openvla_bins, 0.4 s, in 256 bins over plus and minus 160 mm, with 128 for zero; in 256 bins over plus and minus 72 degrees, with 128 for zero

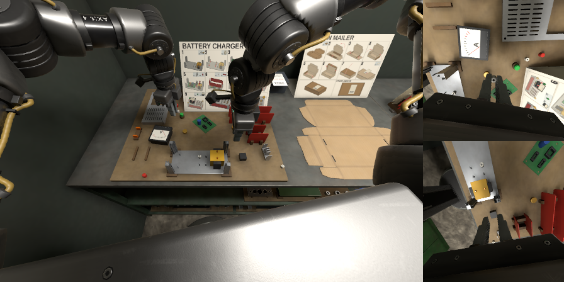R 82 -21 474, 0 57 82, 0 -82 57, 19. L -154 -121 590, 0 57 83, 26 -80 55, 10. Base. Head -11 55. Camera 544, 0 -57 -82

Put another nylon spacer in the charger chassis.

128 128 128 128 128 128 43 141 187 89 128 128 128 0 128 128 128 128 128
